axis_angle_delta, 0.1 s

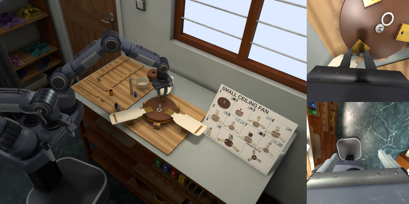R 395 -206 400, 0 0 -100, 0 -100 0, 110. L 521 497 103, 1 0 -100, -68 -73 0, 32. Base. Camera 948 -627 1201, -29 66 -69, 92 39 -1

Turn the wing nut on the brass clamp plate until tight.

right position: 0.0 0.0 0.0; rotation: 0.57 -0.82 0.03 0.1
left position: -0.1 0.1 0.0; rotation: 0.14 0.08 -0.99 3.0; gripper: 0.0
base: 0.0 0.0 0.0
